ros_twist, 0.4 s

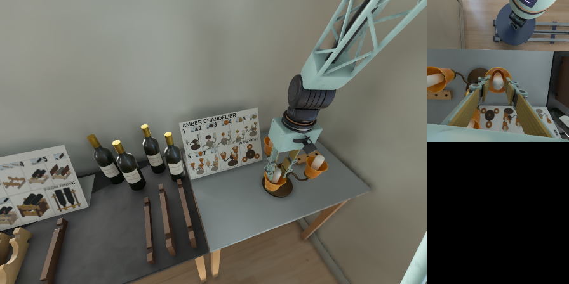R 524 113 223, 0 0 -100, -47 88 0, 43. Base. Camera 59 233 780, 69 20 -69, 28 -96 0

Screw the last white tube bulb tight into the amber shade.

twist: {linear: {x: -0.001, y: 0.000, z: 0.059}, angular: {x: 0.00, y: 0.00, z: 0.00}}
gripper: {position: 0.043}
cmd_vel: {linear: {x: 0.000, y: 0.000}, angular: {z: 0.000}}
